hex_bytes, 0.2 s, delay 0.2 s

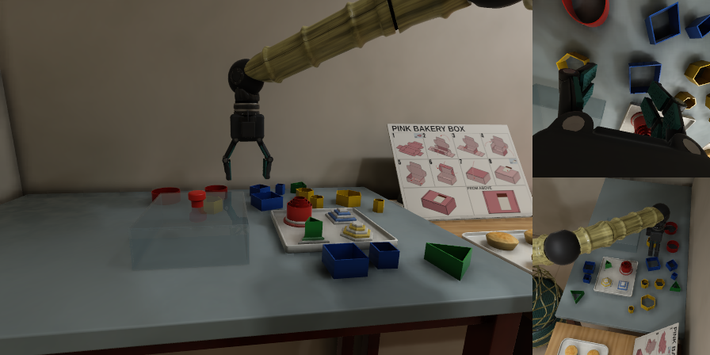R -46 142 700, 1 100 -1, 99 -1 13, 83. Camera 233, 0 21 98, 100 -1 0

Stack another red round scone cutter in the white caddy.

98A6AF854800800800431
